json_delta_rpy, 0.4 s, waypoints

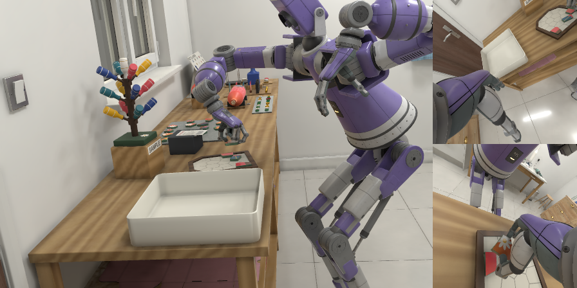R 397 -130 65, 7 -6 -100, -73 68 -9, 26, tips 16 19 107, 16 76 107, 6 45 62, -10 43 56. L 231 412 285, -27 18 -94, -94 16 30, 96, tips 15 12 123, 21 -106 124, 4 -106 125, -12 -107 122. Base. Camera 858 1548 560, -22 -94 -27, -96 26 -11

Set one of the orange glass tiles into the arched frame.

{"right": {"position": {"x": 42.3, "y": 39.2, "z": -1.3}, "rotation": {"roll": -0.3, "pitch": -0.2, "yaw": 43.5}, "grip": 0.11, "thumb": {"thumb_x": 0.0, "thumb_y": 9.9, "thumb_z": -3.0}, "index": {"index_x": 1.2, "index_y": -10.1, "index_z": -3.1}, "middle": {"middle_x": 0.0, "middle_y": 0.0, "middle_z": -0.1}, "ring": {"ring_x": 0.0, "ring_y": -0.8, "ring_z": 0.4}}, "left": {"position": {"x": -0.3, "y": 0.7, "z": -0.2}, "rotation": {"roll": 0.1, "pitch": -0.4, "yaw": 0.2}}, "base": {"forward": 0.0, "left": 0.3, "turn_left": 0.0}}
